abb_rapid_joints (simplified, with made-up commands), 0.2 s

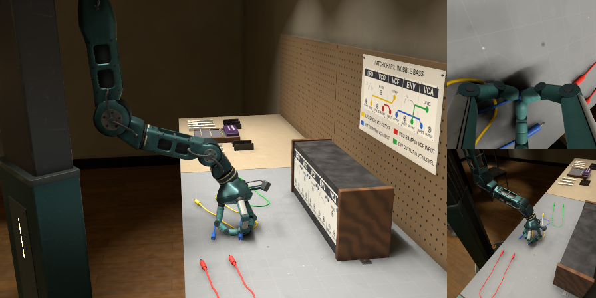R joints 32 -5 78 1 -39 130, 315 -225 3, -18 -44 -88, -97 -9 25, 8, tips 0 -14 134, 8 5 131, -12 7 134. Torso joints 842. Base. Camera -482 -1096 576, 62 73 -27, 76 -65 -2
MoveAbsJ [31.8,-4.8,77.7,1.2,-39.0,130.3], v10, fine, tool0;
g_MoveTo 8.1;
Set_thumb [0.0,-14.1,134.2];
Set_index [7.9,4.6,131.3];
Set_middle [-11.8,6.8,133.5];
Set_torso [841.9];
Set_base [0.0,0.0,0.0];

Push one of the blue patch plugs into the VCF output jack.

MoveAbsJ [31.8,-4.8,77.3,1.0,-38.8,130.3], v10, fine, tool0;
g_MoveTo 0.0;
Set_thumb [0.0,-9.6,132.2];
Set_index [4.9,3.1,131.7];
Set_middle [-6.3,3.8,131.0];
